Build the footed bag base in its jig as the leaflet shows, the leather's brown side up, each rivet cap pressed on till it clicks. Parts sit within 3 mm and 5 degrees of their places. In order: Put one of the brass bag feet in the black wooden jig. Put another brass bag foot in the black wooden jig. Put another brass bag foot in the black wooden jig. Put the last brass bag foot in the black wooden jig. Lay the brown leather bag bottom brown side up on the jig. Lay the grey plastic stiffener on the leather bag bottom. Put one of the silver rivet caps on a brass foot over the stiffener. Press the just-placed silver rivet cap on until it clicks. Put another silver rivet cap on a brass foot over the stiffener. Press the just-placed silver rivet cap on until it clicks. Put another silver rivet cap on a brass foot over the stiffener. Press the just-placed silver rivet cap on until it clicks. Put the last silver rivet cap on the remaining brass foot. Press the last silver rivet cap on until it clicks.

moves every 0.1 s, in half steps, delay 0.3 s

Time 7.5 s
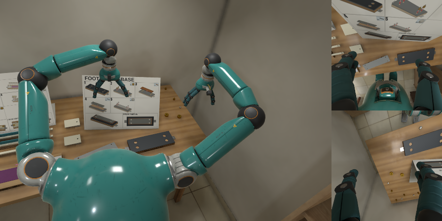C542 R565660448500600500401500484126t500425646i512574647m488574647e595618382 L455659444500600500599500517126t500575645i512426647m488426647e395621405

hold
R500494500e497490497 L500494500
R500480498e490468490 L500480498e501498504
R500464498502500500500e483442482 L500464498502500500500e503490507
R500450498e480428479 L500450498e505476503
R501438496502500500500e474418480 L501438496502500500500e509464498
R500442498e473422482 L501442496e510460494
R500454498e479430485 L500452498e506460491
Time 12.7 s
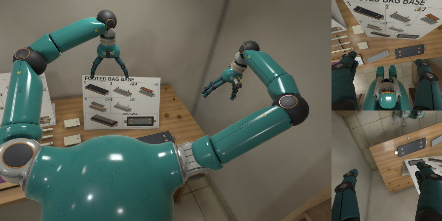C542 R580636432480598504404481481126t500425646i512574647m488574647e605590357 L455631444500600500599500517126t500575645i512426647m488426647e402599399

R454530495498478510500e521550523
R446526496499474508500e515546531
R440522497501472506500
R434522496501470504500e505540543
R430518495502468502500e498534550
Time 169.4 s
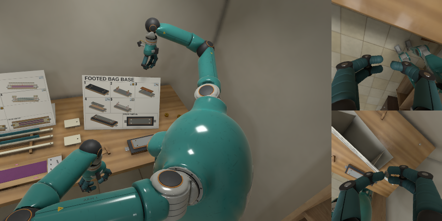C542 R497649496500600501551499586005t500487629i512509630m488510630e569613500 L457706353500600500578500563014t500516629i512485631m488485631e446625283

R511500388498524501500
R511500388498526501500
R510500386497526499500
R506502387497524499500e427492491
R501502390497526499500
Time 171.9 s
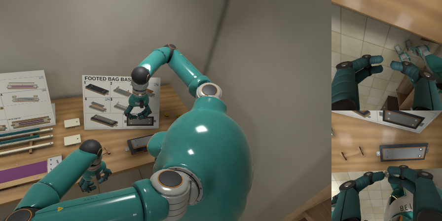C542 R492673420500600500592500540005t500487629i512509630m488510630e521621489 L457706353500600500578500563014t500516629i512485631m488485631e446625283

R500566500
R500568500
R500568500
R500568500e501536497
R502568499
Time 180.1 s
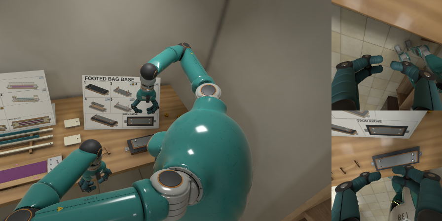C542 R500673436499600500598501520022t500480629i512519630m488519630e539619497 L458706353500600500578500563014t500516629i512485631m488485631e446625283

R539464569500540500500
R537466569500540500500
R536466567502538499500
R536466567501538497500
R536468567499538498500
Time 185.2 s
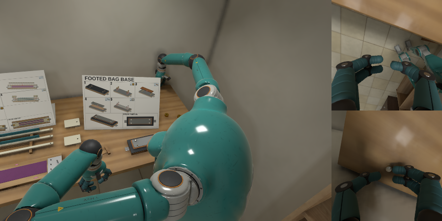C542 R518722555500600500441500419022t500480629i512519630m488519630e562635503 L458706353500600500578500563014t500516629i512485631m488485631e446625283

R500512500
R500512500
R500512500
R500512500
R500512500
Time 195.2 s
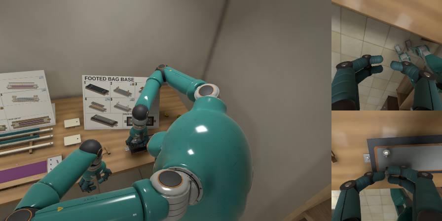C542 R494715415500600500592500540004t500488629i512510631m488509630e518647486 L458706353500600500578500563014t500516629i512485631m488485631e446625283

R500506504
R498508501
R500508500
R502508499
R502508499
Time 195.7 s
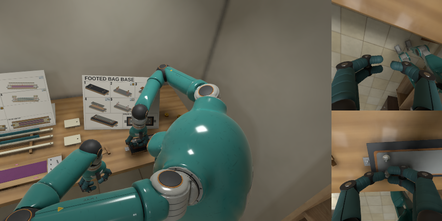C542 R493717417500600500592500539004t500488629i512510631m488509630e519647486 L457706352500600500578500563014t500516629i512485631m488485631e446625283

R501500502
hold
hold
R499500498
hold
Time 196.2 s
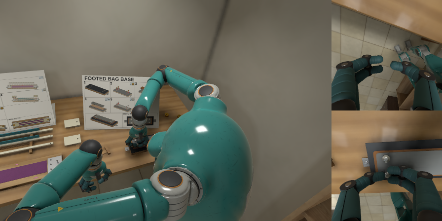C542 R493717417500600500592500539004t500488629i512509630m488509630e519648486 L458706353500600500578500563014t500516629i512485631m488485631e446625283

hold
Rt500501500i500498499m500499499
Ri500499499
Rt500500499i500501500m500501500
Rt500498499i500502500m500502500
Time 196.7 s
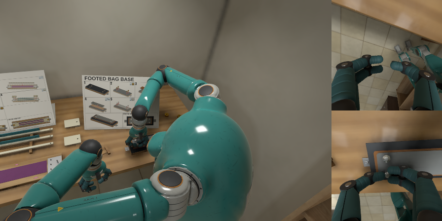C542 R493717416500600500592500539004t500488629i512509630m488509630e519648486 L458706353500600500578500563014t500516629i512485631m488485631e446625283

Rt500497500i500503500m500503500
Rt500496500i500504500m500504500
Rt500498500
Rt500499500i500503500m500503500
hold
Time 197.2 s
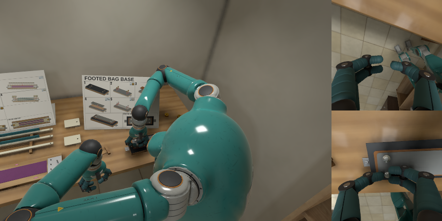C542 R493717416500600500592500539009t500486629i512512630m488511630e519648486 L458706353500600500578500563014t500516629i512485631m488485631e446625283

R503492501t500500501
R505482502
R512480504
R523490508
R523502508
R512510504
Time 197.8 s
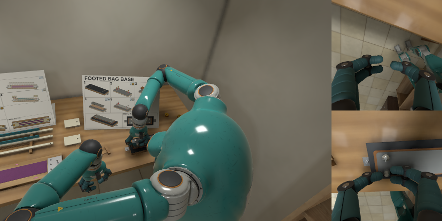C542 R494715417499600500592501540014t500484629i512515630m488514630e519646487 L458706353500600500578500563014t500516629i512485631m488485631e446625283

R502510499
R498508501
R500510500
R501510502
R503510501t500498502
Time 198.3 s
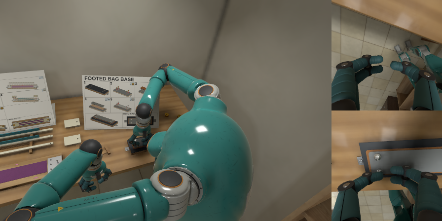C542 R497715418499600500592501540013t500485629i512515630m488514630e521646488 L458706353500600500578500563014t500516629i512485631m488485631e446625283

R503512501501500497500t500497503
R503514501t500496504
R503514503t500496505
R503514503t500495506
hold
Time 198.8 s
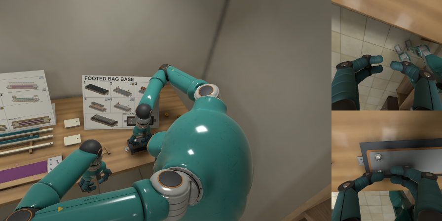C542 R497716418499600500592501540012t500486627i512515630m488514630e521647488 L458706352500600500578500563014t500516629i512485631m488485631e446625283

R503506503t500494507
R503494503
R503484501t500494507
R500476500t500495505
R498478501t500500499
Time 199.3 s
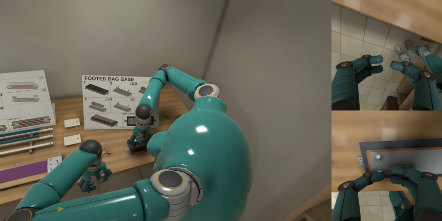C542 R497716418499600500592501540012t500485627i512515630m488514630e521647488 L458706352500600500578500563014t500516629i512485631m488485631e446625283

Rt500503496
Rt500504496
hold
Rt500500499i500501500m500502500
R501490497t500491500i500509500m500510500
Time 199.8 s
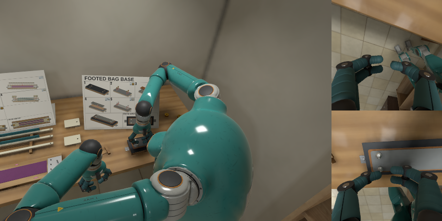C542 R497712418500600500592500540016t500482632i512515630m488514630e521644488 L457706353500600500578500563014t500516629i512485631m488485631e446625283

R500476496t500485501i500515500m500515500
R504450488
R511426474e476452488
R515412464
R516408459
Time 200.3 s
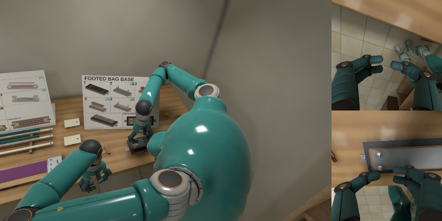C542 R498708417500600500592500539035t500473630i512525631m488525630e520641488 L457706353500600500578500563014t500516629i512485631m488485631e446625283

R514424464t500500499
R511448474
R506472487
hold
R500498500
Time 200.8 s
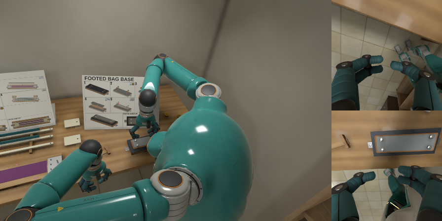C542 R501688409499600500592500540044t500469630i512530631m488530630e513630483 L458706352500600500578500563014t500516629i512485631m488485631e446625283

hold
hold
hold
hold
hold
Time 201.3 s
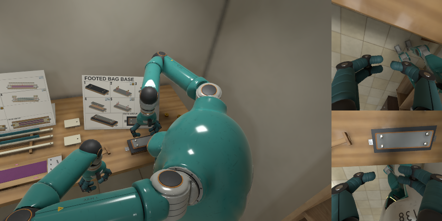C542 R502684408500600500592500540044t500469630i512530631m488530630e511628482 L458706353500600500578500563014t500516629i512485631m488485631e446625283

hold
hold
hold
hold
hold
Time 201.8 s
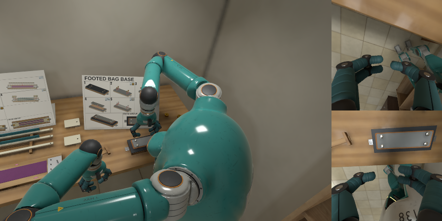C542 R502684408500600500592500540044t500469630i512530631m488530630e511628482 L457706353500600500578500563014t500516629i512485631m488485631e446625283

done
